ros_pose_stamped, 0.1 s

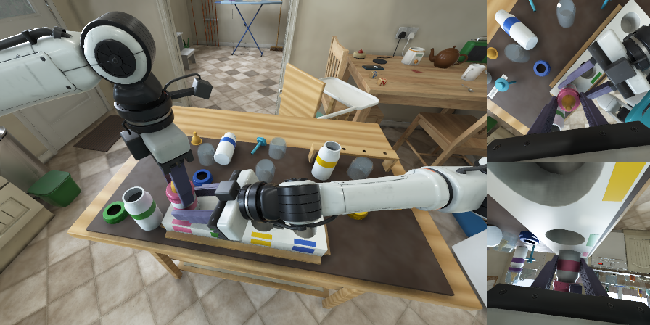R 387 131 934, 28 84 -47, -95 32 0, 52. L 388 134 987, 0 0 -100, -76 -65 0, 56. Base. Head 0 46. Camera 151 0 1308, 70 0 -72, 0 -100 0
right_pose: {position: {x: 0.3873, y: 0.1313, z: 0.9338}, orientation: {x: -0.501, y: 0.695, z: 0.300, w: 0.419}}
right_gripper: {position: 0.0522}
left_pose: {position: {x: 0.3879, y: 0.1341, z: 0.9867}, orientation: {x: -0.907, y: 0.421, z: 0.000, w: 0.001}}
left_gripper: {position: 0.0558}
base: {forward: 0.0000, left: 0.0000, turn_left: 0.000}
head: {pan: 0.002, tilt: 0.798}

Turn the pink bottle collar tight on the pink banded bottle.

right_pose: {position: {x: 0.3862, y: 0.1321, z: 0.9339}, orientation: {x: -0.507, y: 0.691, z: 0.304, w: 0.417}}
right_gripper: {position: 0.0662}
left_pose: {position: {x: 0.3879, y: 0.1332, z: 0.9857}, orientation: {x: -0.904, y: 0.427, z: 0.000, w: 0.001}}
left_gripper: {position: 0.0708}
base: {forward: 0.0001, left: 0.0000, turn_left: 0.000}
